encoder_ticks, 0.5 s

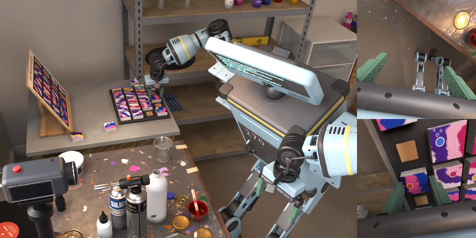R joints 99 132 -97 112 -94 63 -88, 115 -683 36, -5 -14 -99, 94 -35 0, 48. L joints 10 135 39 140 127 -64 65, 325 218 212, 0 -2 -100, 0 -100 2, 110. Torso joints 356. Base. Camera 1027 601 1026, -52 -63 -58, -79 61 5
3178,3554,942,3317,979,2768,1044,48,2162,3589,2492,3638,3490,1315,2790,110,356,0,0,2048

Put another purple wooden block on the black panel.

3167,3526,1010,3314,1007,2823,1059,60,2160,3590,2492,3638,3489,1316,2790,110,356,0,0,2048
